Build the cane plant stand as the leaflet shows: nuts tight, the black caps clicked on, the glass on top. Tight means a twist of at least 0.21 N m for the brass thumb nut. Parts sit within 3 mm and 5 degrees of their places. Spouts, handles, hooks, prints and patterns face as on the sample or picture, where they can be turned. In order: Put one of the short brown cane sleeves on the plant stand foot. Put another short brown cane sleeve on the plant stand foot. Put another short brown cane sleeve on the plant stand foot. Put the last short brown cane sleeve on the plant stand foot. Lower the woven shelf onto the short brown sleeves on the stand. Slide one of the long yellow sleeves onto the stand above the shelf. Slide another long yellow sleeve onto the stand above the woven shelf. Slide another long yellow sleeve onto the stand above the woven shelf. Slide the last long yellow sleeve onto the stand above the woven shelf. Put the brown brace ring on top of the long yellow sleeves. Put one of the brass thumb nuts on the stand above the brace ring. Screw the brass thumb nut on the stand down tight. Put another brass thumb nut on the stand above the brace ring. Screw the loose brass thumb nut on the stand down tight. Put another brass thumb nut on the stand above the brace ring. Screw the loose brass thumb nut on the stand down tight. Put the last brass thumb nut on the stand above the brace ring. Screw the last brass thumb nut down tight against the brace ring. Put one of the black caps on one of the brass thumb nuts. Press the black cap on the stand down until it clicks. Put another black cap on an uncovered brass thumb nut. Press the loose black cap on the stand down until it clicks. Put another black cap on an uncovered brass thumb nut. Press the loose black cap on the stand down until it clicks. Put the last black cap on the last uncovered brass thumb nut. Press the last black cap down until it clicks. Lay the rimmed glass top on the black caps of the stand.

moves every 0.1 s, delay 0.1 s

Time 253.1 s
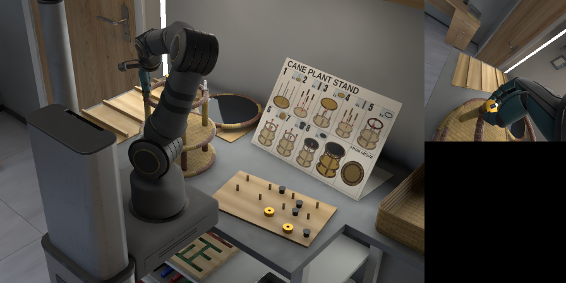C532 R454685620501600499503501600021t511521604i518555606m503554605e485612527

R501503499501579499500t503510498m500495498e437494529
R501502499501581498500
R501500498501581498500
R500500498501581498500
R499501498501581499500
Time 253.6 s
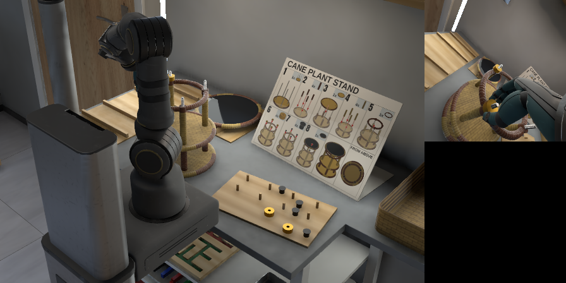C532 R455685620499600499587501550021t513520604i518554606m503553604e457612537

R498501498500580499500
R498502499500578500500e445542550
R498502499499559500500
R498502500499536500500
hold
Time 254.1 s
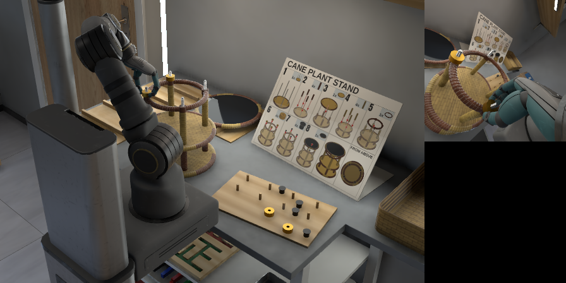C532 R455685620500600500593500462021t512520604i518554606m503553605e437623550

hold
hold
hold
R499501500500500500500t501509498i499492498m501497499
R499500500500496500500t500503500i500497500m500499500
R499501500500477500500t500499500i500501500m500501500
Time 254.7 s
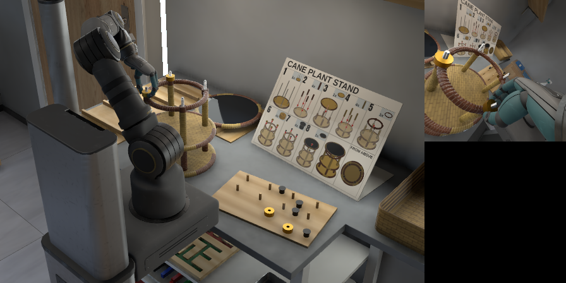C532 R455685620500600500586500449021t512521604i518555606m503554605e436625554

R499501500500454500500e519476467
R500501500500435500500t500498500i500501500m500501500
R500500500500424500500t500497500i500501500m500502500
R500500500500421500500t500495500i500505499m500506500
R499501500499419500500t500496500i500507499m500507500
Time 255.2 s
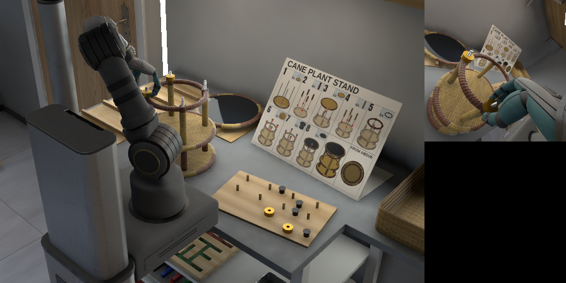C532 R455685620500600500599500510026t512518604i518558606m503556605e448614539

R499502500499419500500t500499500i500505499e613484479
R499503500499419501500i500502500
R499501500500420501500
R499498500501420501500
R499498500502420501500
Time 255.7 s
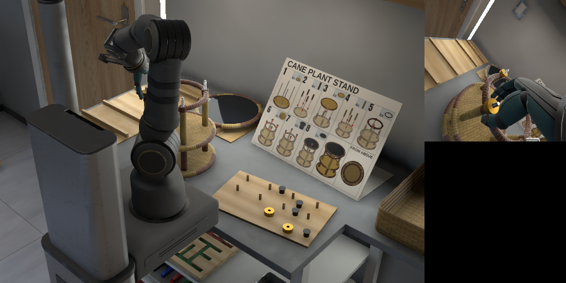C532 R454686620500600498550502587034t512516604i518563605m503563605e482611533

R499499500502420501500
R500500501501420501500i500499500
R502501501501420501500
R501501501501420500500
R501502500501419501500
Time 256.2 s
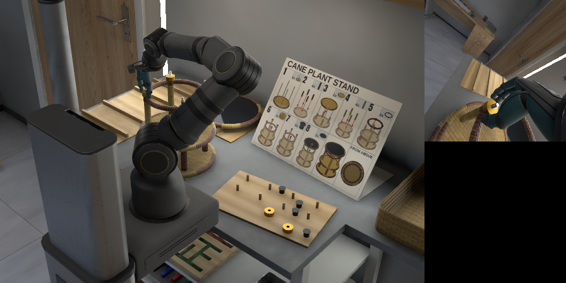C532 R454685620501600500451501587034t512516604i518563605m503563605e518633537

R500502499500419501500e510571563
R500502499500419501500
R500502499500419501500e475541568
R500501499500419501500
R500500499500419501500
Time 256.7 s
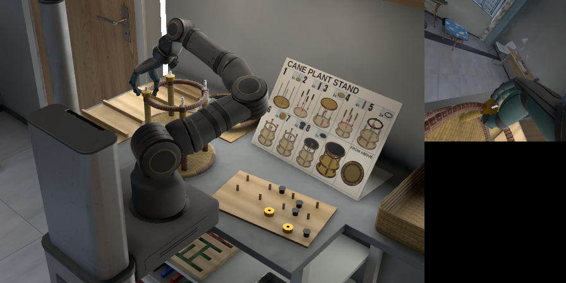C532 R454686620500600500400500492034t512516604i518563605m503563605e521661565

R500499499500423500500e450491549
R500498499500442500500e460483532
R501497500500465500500
R501497499
hold
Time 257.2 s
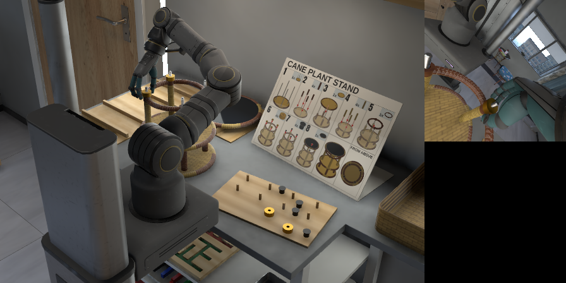C532 R454686620500600500434500424034t512516604i518563605m503563605e509658577

hold
hold
Rt500503500i500497500m501497500
Rt500505500i500495500m501495500
Ri500495500
Rt500504500i500494500m500495500
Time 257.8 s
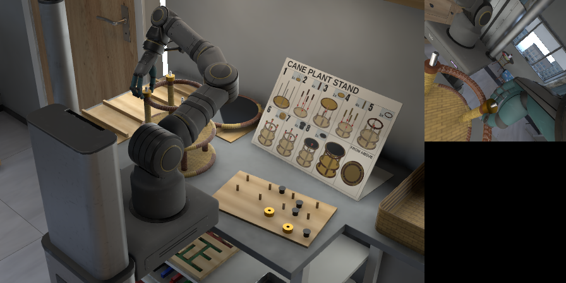C532 R454686620500600500438500422028t513519604i518559605m504559605e508658577

Rt500499500i500494500m500495500
Ri500494500m500495500
Ri500500499m500495500
Rm500495500
Rt500502500i500497499m499500500
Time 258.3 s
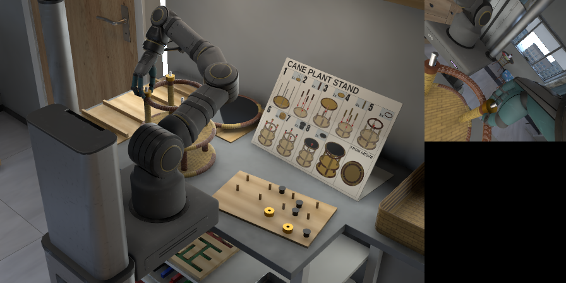C532 R454686619500600500438500422024t512518605i518555606m504553605e508658577

Rt501506499i500493499m500499499
Rt501509499i499492499m500498499
hold
R501500500500504500500i499493498m500497499
R501500500501523500500i500492498e515486482
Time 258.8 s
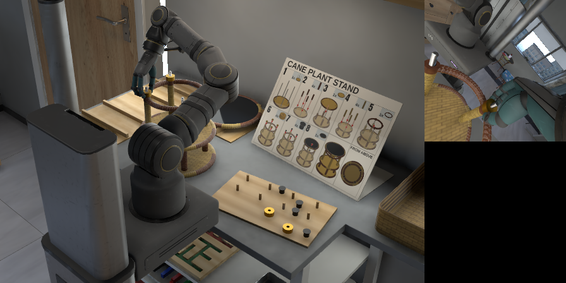C532 R454686620500600500438500422021t512519605i518554606m503553605e508658577

R501500500501545500500
R502500500500565500500t501508498
R502500500500575500500t501510498i499491498
R502500500500579501500t502511497i499491497
R501500500500580501500i499490497
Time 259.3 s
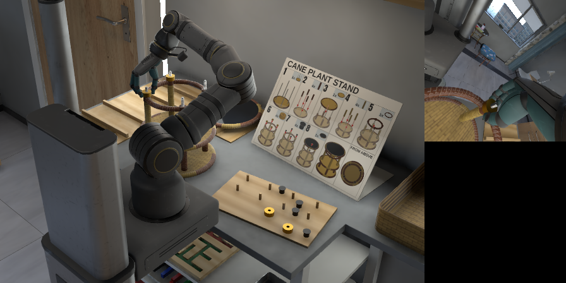C532 R454686620501600501404501474021t511520605i518554606m503552605e517651566

R501500500500581502500e500447426
R501499499500581502500
R501499499501581501500
R501499499501581501500e422424438
R501500498501580501500
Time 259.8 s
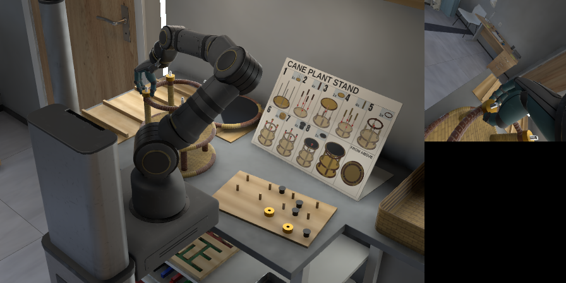C532 R454685620502600500436501577021t511520604i518554606m503552605e510624534

R500502498500580501500
R499505498500580501500e414467488
R499506499499580501500e433481510
R500504499500581501500t504509498e445490525
R500503499501581500500e438496531
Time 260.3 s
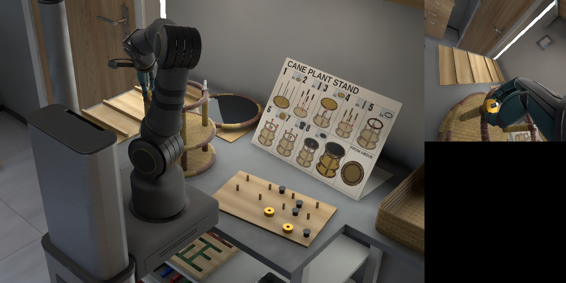C532 R455686620500600498533502594020t510521604i518555606m503553605e480611529

R500502499502581498500e421502530
R499501499502581498500t505510499
R498500499501581498500e403522532
R498500499501581498500
R498501499500581499500e429539546
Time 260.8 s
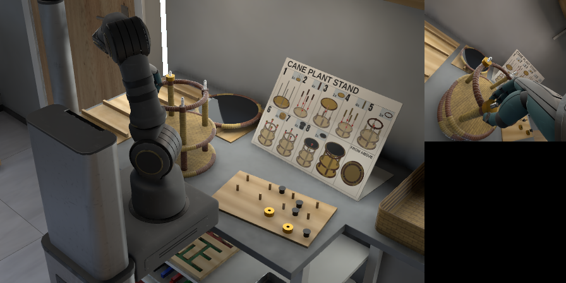C532 R455685620500600499598500518021t511520605i518554606m503552605e449614540

R497502500500576500500
R498502500500557500500
R498502501
Rt505510498
hold
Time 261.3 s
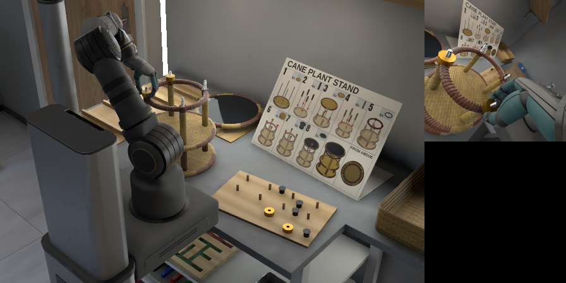C532 R455686619500600500587500451020t512521605i518555606m503553605e436625553

hold
hold
R500501501t503507498i499491497m500498499
R500501501500497500500t501502500i500497500m500499500
R500501501500479500500t500499500i500501500m500501500e508489486
R500501501500459500500t500499500i500501500m500501500
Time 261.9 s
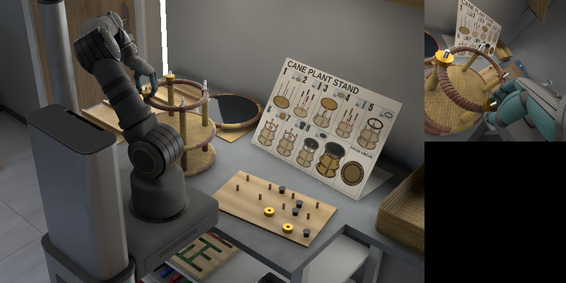C532 R454686619500600500588500453022t512520605i518556606m503553605e436625553

R500501501500441501500t500498500i500501500m500502500
R501501501500431500500t500497500i500502500m500503500e547465457
R500501501499427500500t500494500i500506499m500508500
R500501500499426500500t501496500i500507499m501508500
R499501500500426500500t501499500i500504499
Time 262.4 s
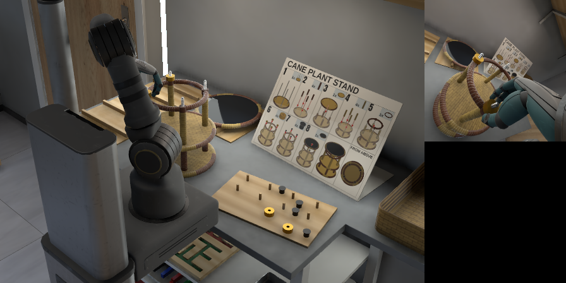C532 R455686620500600500597500524032t512516604i518561606m503559605e447615541

R499501500500426501500m501502500e602492481
R499501500500426501500i499499500
R499500500500427501500
R500499499501427500500
R500499499501431500500
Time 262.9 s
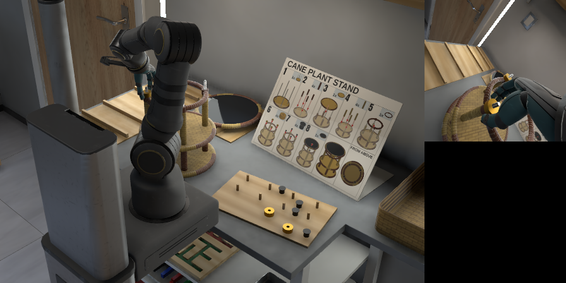C532 R454686620500600499536501593035t513516604i517564605m504563605e483611533

R499501500501448500500
R500502501501469500500i501498500
Ri501499500
hold
hold
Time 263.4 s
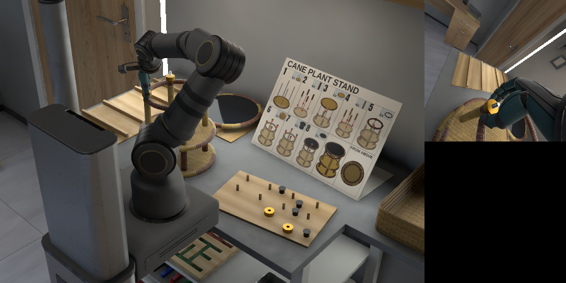C532 R454686620501600500482500598034t513516604i518562605m504562605e505621532

hold
Rt499503500i500497500m500498500
Rt499505500i500495500m500495500
Ri500495500
Rt500506500i500495500m500496500
Rt500506500i500495500m500496500
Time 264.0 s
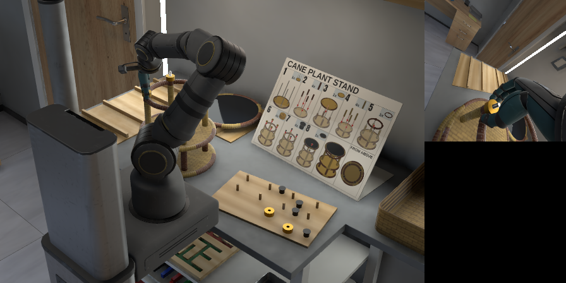C532 R454686620501600500481500598028t513517605i518557605m504558605e506621532

Rt500506500i500495500m500496500
Rt500507499i500500499m500501500
R502501500t500508499m500501500
Rt500508499
Ri500501500
Rt499504499i499500500m500499500
Rt500507498i499496499m500497499
Rt500511497i499494499m500496499
Rt500512497i500494499
R502501501500504500500t500512497m500496499
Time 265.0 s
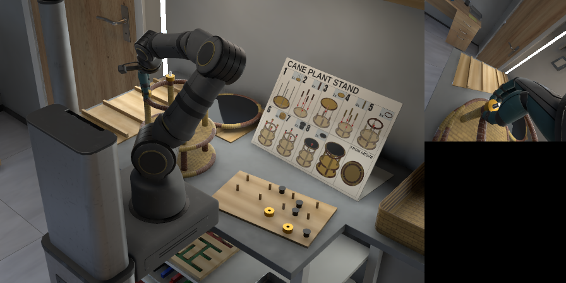C532 R454686620501600500481500598022t513522604i517556605m503557605e506621532

R503500501500521500500
R503500501500540500500
R503501501500557500500
R502501500500566500500
R503501500500569500500
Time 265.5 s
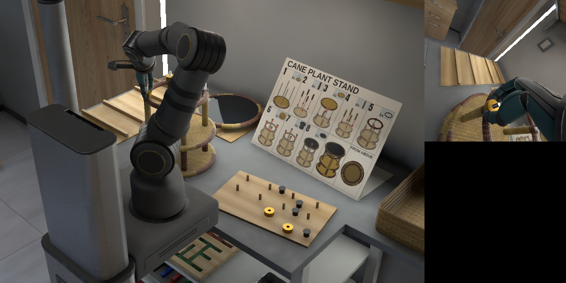C532 R454686620500600499527500596021t513522604i518555605m503557605e490613532

R503501499500570500500
R503501499500571499500
R502501498500568499500e405509517
R501500499501551499500
hold
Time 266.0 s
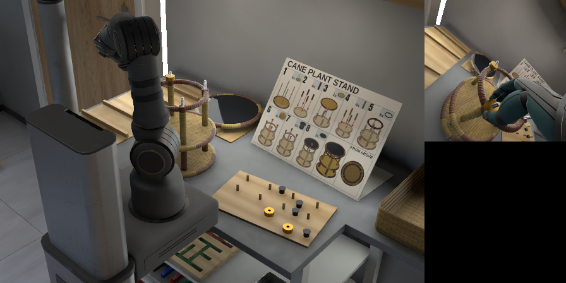C532 R454686620500600500591500541021t513522604i518556605m503556605e456612537

hold
hold
hold
hold
R501500498499520500500t502513497i499492498m500495498
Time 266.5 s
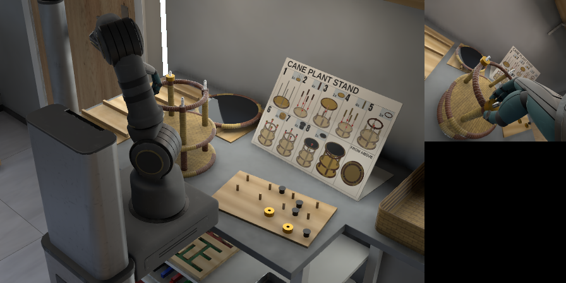C532 R454686620500600500595500531021t512523604i518556605m503556605e452613538

R500500498499539500500t503520494i499488496m501493497
R500500498499556500500t503521493i499487496m501492497e452528533
R500500499500560500500t502522492i499486495
R499501499500546501500t502518494i498488496
Rt502520493i498487495
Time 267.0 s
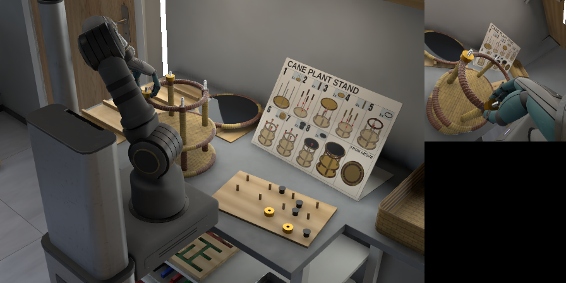C532 R454686620500600500596500473020t512523604i519555605m504556605e438622548

R499500498t504521493i498486496
hold
R499500498499502500500
hold
hold
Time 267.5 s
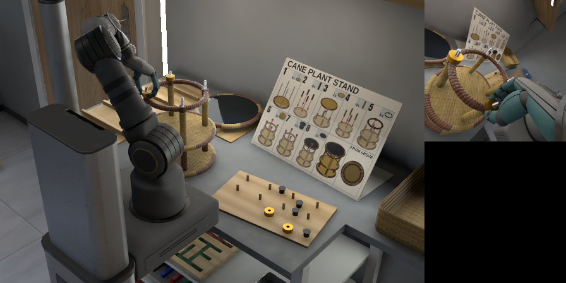C532 R454686620500600500593500463020t512524604i519555605m504557605e437623551

hold
Rt504516496i499489497m500493498
R499499498500497501500t501506499i499496499m500498499
R500499498500481501500t500499500i500501500m500501500
R501500498500461501500t500499500i500501500m500501500e523477472
R501500498500444500500t500498500i500502500m500502500
R501500499500435500500t500498500i500502500m500502500
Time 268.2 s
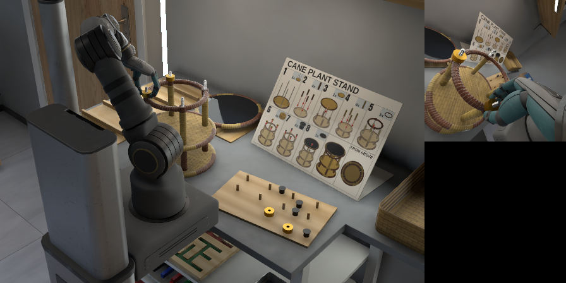C532 R454686620500600499598500483024t512521605i519558606m504558605e441619545

R501500500500432500500t499495500i499505500m500505500
R500501500500434500500t500495500m500503500
R499502500500450500500
Rt501499500
hold
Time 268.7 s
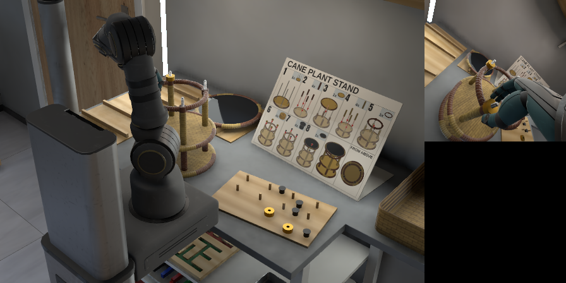C532 R455686620501600500584500555034t512516605i518563606m504562605e462611535

hold
hold
hold
Rt500504500i500496500m500497500
Rt500506500i500494500m500495500
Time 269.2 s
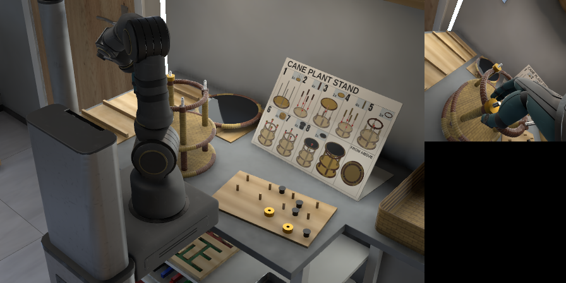C532 R454686620501600500577499564034t513516605i518563606m504562605e467610535

Rt500506500i500494500m500495500
Rt500505500i500493500m500495500
Rt500505500i500498500m500495500
Rt500503499i499497499m500499499
Rt501507498i499494498m500498499
Rt501511496i499491497m500497498
R501499499500503501500t501511497
R502499499500521501500e469504505
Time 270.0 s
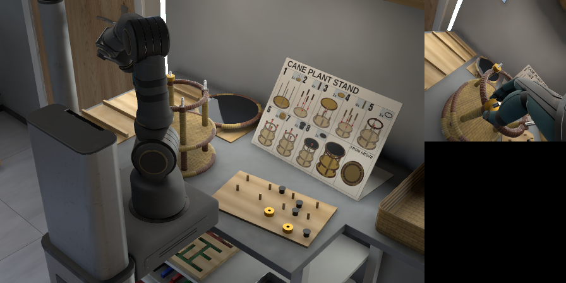C532 R454686620501600500577499564021t513522604i518556605m504557605e466610535

R502499499500539500500
R501500499500539500500
hold
hold
hold
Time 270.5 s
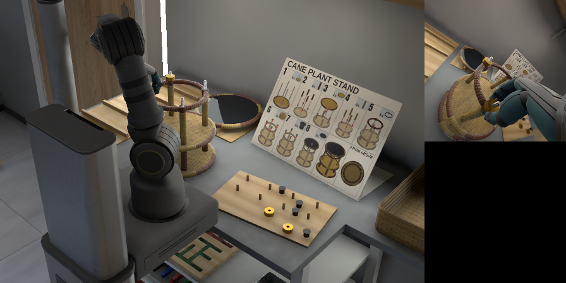C532 R454686620500600500594500534021t509522604i518556605m504557605e452613537

Rt506511497i499493498
hold
R501499499500504500500t507513497i499491498m500496499
R501499499500519500500t507519494i499486496m500493498e482509511
R500499499500537500500t507520493i499485495
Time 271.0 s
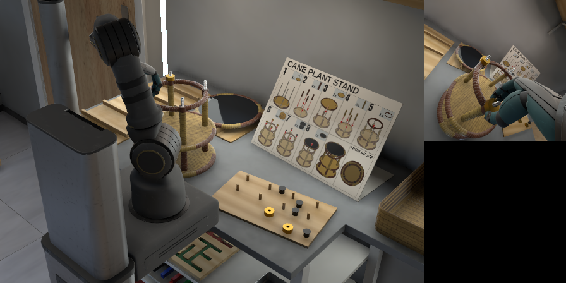C532 R454686620500600500596500527021t510523604i518556605m504557605e449614538

R500499500500552500500t507521493i499484495m500493498
R500499500499557500500e461530538
R500500499499544501500
R500500498499527501500
hold
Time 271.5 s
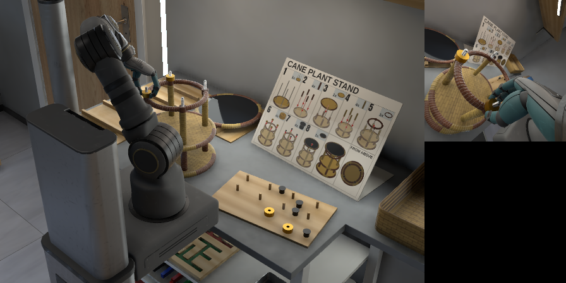C532 R454686620500600500596500472019t510524604i520555605m503557605e438622548

Rt509520493m500491497
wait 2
Rt508516496i498489497m500493498
R499497497t502505499i499496499m500498499
R499490497t500499500i500501500m500501500
R499480498t500499500i500501500m500501500
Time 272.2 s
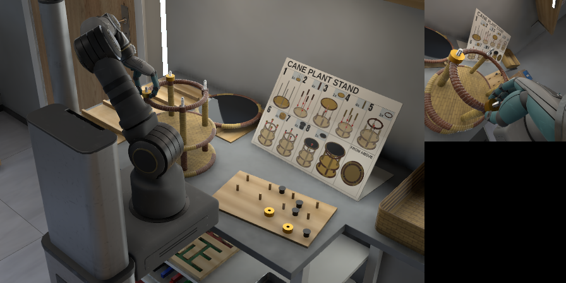C532 R454686620500600499594500465022t510523604i521557606m504558605e437623550

R500469498t500498500i500501500m500502500
R501461499t500497500i499500500m500502500
R501455500t500494500i499505499m500506500
R502452500t501491500i499509499m500508499e509495499
R502457500t502492501i498508500m500506500e508496500
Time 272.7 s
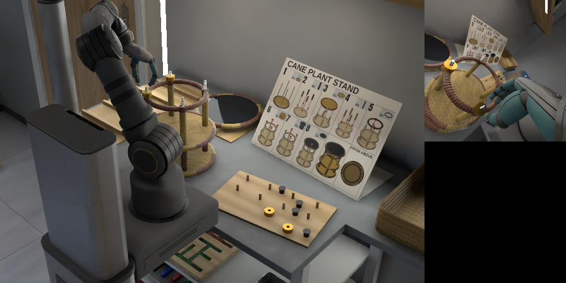C532 R454672620500600499594500465033t510517604i520562605m504564605e439621549

R502465500t502495500e507497501
R502478500
Rt501499500
R501495500
hold
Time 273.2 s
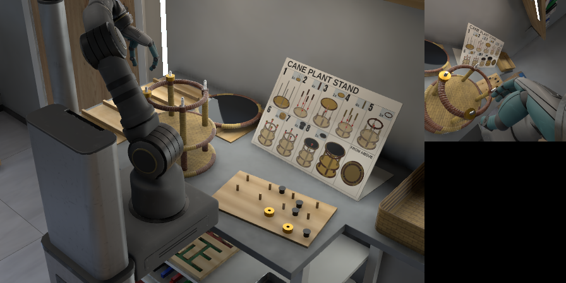C532 R454663620500600499594500465042t512512604i518567606m504567605e441620549

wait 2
R502499499
R504499499500499501500
R506497499499497502500
R510495499497495504500
R514493498495492506500e507496498
